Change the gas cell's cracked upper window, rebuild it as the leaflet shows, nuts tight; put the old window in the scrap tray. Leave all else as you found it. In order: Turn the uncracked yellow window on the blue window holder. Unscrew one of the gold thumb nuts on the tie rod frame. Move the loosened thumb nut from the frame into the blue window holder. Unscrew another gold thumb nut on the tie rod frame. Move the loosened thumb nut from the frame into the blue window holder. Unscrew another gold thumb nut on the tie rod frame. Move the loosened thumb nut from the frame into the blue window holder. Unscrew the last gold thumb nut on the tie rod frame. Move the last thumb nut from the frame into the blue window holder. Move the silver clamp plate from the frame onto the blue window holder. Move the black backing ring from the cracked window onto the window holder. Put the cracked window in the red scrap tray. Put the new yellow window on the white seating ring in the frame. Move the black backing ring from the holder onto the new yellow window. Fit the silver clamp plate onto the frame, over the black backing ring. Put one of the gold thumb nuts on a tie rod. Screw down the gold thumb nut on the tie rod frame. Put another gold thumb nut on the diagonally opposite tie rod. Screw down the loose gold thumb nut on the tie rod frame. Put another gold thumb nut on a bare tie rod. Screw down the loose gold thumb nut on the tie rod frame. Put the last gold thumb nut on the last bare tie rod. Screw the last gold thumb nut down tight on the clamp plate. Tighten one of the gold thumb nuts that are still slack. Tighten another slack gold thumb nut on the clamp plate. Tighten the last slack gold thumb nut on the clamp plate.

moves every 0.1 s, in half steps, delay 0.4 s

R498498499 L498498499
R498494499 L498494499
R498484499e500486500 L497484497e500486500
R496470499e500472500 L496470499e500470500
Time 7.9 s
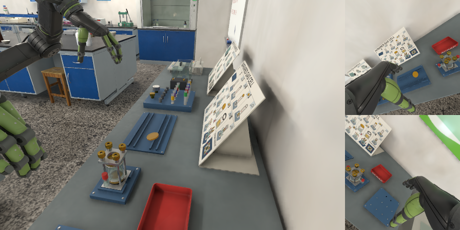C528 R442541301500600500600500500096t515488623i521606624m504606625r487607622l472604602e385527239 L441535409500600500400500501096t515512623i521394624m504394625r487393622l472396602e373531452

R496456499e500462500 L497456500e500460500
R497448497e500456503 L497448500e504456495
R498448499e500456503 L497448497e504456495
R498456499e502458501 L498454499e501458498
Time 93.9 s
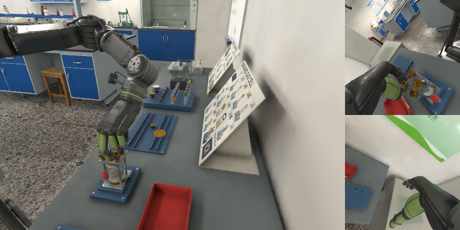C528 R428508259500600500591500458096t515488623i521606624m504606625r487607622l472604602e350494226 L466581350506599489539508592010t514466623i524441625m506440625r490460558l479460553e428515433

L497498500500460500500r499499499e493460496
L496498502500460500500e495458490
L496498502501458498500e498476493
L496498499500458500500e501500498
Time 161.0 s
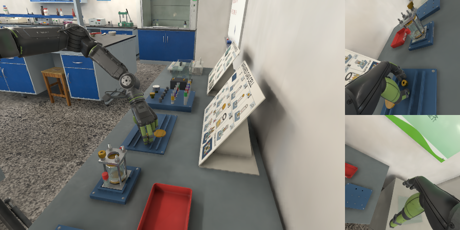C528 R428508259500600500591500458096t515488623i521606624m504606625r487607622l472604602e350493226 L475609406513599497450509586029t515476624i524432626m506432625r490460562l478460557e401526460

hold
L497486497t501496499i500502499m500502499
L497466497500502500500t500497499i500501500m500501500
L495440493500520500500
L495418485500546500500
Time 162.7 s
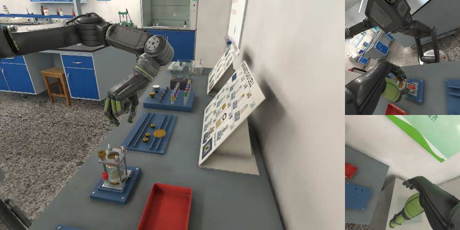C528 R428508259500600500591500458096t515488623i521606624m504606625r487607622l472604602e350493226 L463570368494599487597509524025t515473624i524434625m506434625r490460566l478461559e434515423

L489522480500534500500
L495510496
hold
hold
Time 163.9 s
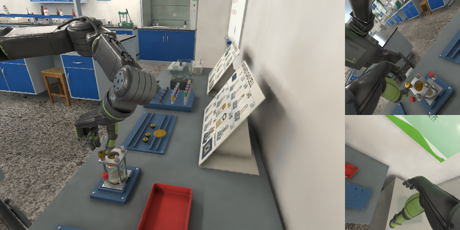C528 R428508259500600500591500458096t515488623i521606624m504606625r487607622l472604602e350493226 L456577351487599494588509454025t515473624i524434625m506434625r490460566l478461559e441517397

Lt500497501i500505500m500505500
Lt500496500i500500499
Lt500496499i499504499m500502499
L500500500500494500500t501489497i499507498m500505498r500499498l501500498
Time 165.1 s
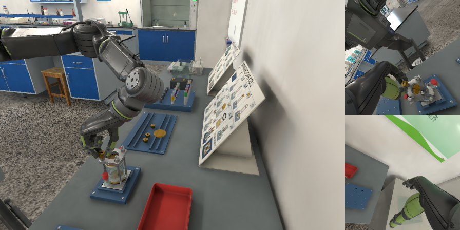C528 R428508259500600500591500458096t515488623i521606624m504606625r487607622l472604602e350493226 L456581351492599488599509513010t513466624i525442626m506442625r490460561l479460556e439519411

L496498502498402499500
L496498502498418499500
L496498502500424500500r499499499l500499498e467478538
L497498500500434500500
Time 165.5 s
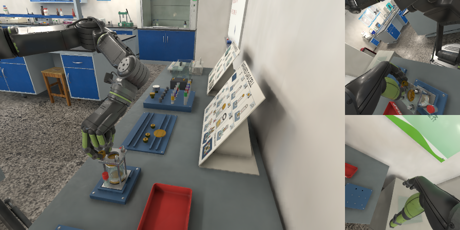C528 R428508259500600500591500458096t515488623i521606624m504606625r487607622l472604602e350493226 L456581351504599488553508584010t514466624i524441626m506442625r491460558l479460553e428518435

L497498500500444497500
L496498499500448497500r500498499e491492508
L496498499500448500500e494510510
L496498499500446500500t503487496i498510497m500506498e500524503
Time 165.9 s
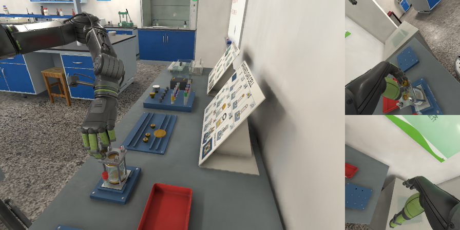C528 R428508259500600500591500458096t515488623i521606624m504606625r487607622l472604602e350493226 L456581352509599492504508600010t515466624i524441626m506442625r490459557l478459551e421516442

L496498499500440500500t503489497i498509497m500505498e506528500
L496498499500436500500t503487496i498510497m500506498
L497498497500436500500t503484495i497511496m500507497
L498498496501424498500
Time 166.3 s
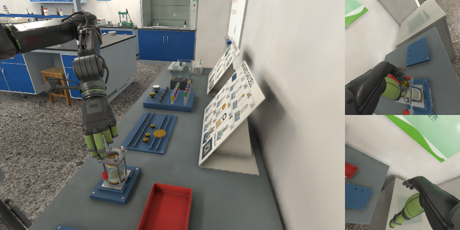C528 R428508259500600500591500458096t515488623i521606624m504606625r487607622l472604602e350493226 L456581352513599497460508592010t515466624i524441626m506442625r490457556l478458551e419516445

L498498496501410498500
L500498494500400500500i498511496
L501498496500390500500
L501498496503384500500e555502366
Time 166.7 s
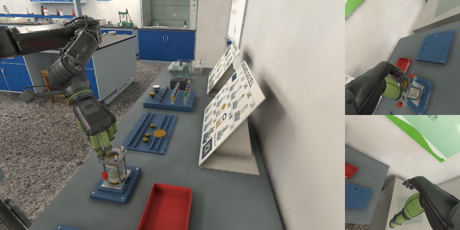C528 R428508259500600500591500458096t515488623i521606624m504606625r487607622l472604602e350493226 L455581352513599504421508560010t515467624i524441626m506442625r490457556l478458551e424518440

L500498497504382501500e540472362
L498500499503382503500e520438369
L500498500504382501500e504426379
L502498501504382501500t505483495e495444398
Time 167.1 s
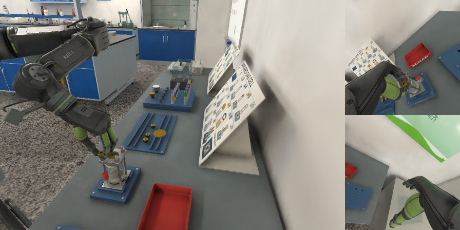C528 R428508259500600500591500458096t515488623i521606624m504606625r487607622l472604602e350493226 L456581351506599511401508485010t514467624i524442625m506443625r490457556l478458551e437519416

L502498501502382501500e493466420
L502498501500392500500e496492449
L502498501500414500500e499506470
L500498503500442503500t503490497i499505498m500504498e500506482
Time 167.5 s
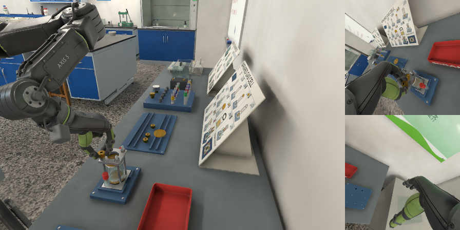C528 R428508259500600500591500458096t515488623i521606624m504606625r487607622l472604602e350493226 L456581351496599513440508421010t514467624i524442625m506443625r490457556l478458551e440508397

L499498502500470503500t500499500i500501500m500501500
Lt500502500i500498500m500498500
L499498502499498502500t500504500i500496500m500496500
L499498502t501507500i500491500m500492500r500501502l500501501
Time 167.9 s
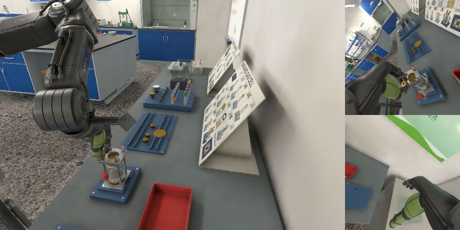C528 R428508259500600500591500458096t515488623i521606624m504606625r487607622l472604602e350493226 L456581351488599508510509401010t514467624i524442625m506442625r490457556l478458551e439505385

Lt502506500i499492500m500492500r500502504l500501503
Lt501502500i499495500m500495500r500503505l501502506
Li500499500r500501506
hold
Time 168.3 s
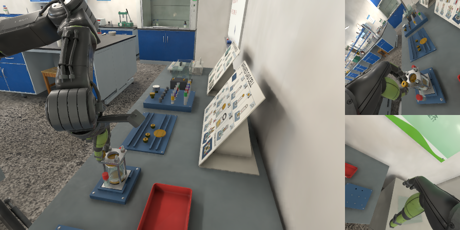C528 R428508259500600500591500458096t515488623i521606624m504606625r487607622l472604602e350493226 L456581351487599507515509401019t513471624i524437626m506437625r490457556l478459551e439505385

L497498503i500501500m500501500r500499503l500500502
Lr500500502l500500502
Lt501500500r500500502
Ll500500502
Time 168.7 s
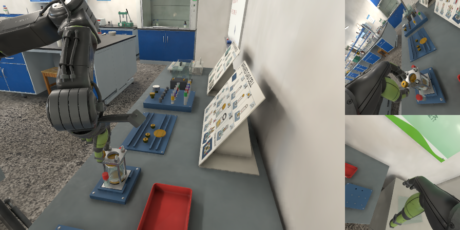C528 R428508259500600500591500458096t515488623i521606624m504606625r487607622l472604602e350493226 L456581351487599507515509401026t514474624i524433626m506433626r490459563l479461557e439505385

Lr500501501
L497498500500502500500r500501501
L497496500500520500500
L497492500498544499500
L496490502498574499500e492470509
L494492500498598499500e490464518
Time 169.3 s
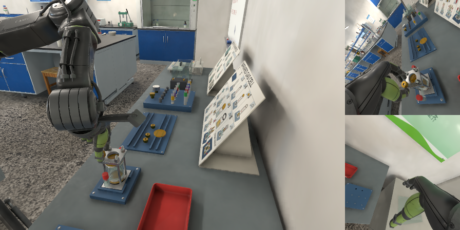C528 R428508259500600500591500458096t515488623i521606624m504606625r487607622l472604602e350493226 L456581351487599507515509401025t515474625i524433626m506433625r490459565l478461559e439505385

L494494500500608500500e491468529
L496496502500610500500
L496498502500610500500
L495498503498610499500e496516597
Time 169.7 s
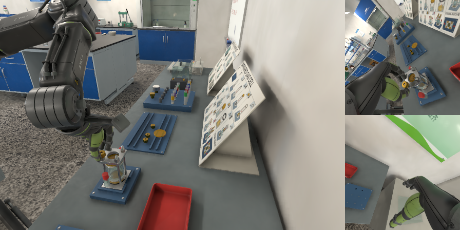C528 R428508259500600500591500458096t515488623i521606624m504606625r487607622l472604602e350493226 L456580351491599511473508404025t515474625i524433626m506433625r490460566l478461560e438499387

L495498503498610499500e495552631
L496498505497610500500e479566646
L500498506497608500500e458558649
L500498506498606499500
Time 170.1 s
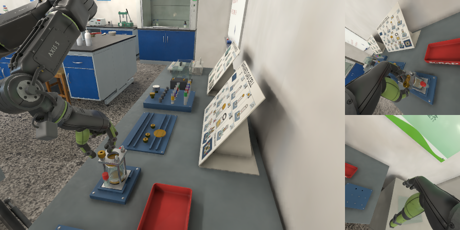C528 R428508259500600500591500458096t515488623i521606624m504606625r487607622l472604602e350493226 L455579351502599514410508456025t515474625i524433626m506433625r490460566l478461560e436497402

L498498506498596499500
L499498504498582499500
L500498503499574502500e464504548
L503498503499564502500
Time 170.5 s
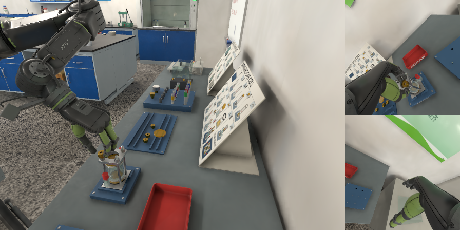C528 R428508259500600500591500458096t515488623i521606624m504606625r487607622l472604602e350493226 L455579351511599508407507537025t515474625i524433626m506433625r490460566l478461560e428508432

L504496501497554500500
L502498501497550500500e495504506
L502498501498548499500e499520507
L500498503500552500500e507530498
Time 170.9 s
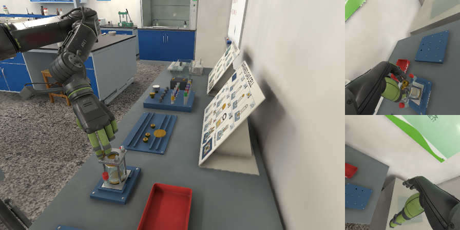C528 R428508259500600500591500458096t515488623i521606624m504606625r487607622l472604602e350493226 L455580352513599501441507581025t515474625i524433626m506433625r490460566l478461560e420511443

L500498503500556500500e512532492
L500498500500560500500
L498498499500562500500
L498498499500576500500
